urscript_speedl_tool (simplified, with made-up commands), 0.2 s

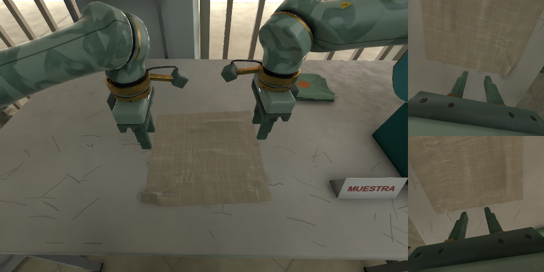R 130 327 303, 0 100 0, -5 0 100, 39. L -126 327 276, 0 100 0, 3 0 -100, 38. Base. Head 0 50. Camera 414, 0 77 64, 100 0 0

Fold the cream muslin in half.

right: speedl(in_tool([-0.002, 0.002, 0.034, 0.00, 0.00, 0.00]), a=5)
right: rq_move(166)
left: speedl(in_tool([0.008, -0.010, 0.035, 0.00, 0.00, -0.02]), a=5)
left: rq_move(166)
set_base([0.000, 0.000, 0.00])
set_head([0.00, 0.00])
